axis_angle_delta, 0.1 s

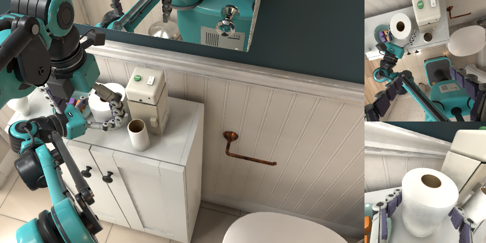R 662 224 891, 77 -54 -34, -57 -82 0, 92. L 485 154 1113, 0 0 -100, 0 -100 0, 116. Camera 163 -146 1663, 53 17 -83, 27 -96 -3

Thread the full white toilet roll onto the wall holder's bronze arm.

right position: -0.1 0.0 2.1; rotation: 0.31 -0.95 0.09 0.1; gripper: 8.8
left position: -0.1 0.0 0.0; rotation: 0.63 -0.77 -0.01 0.1
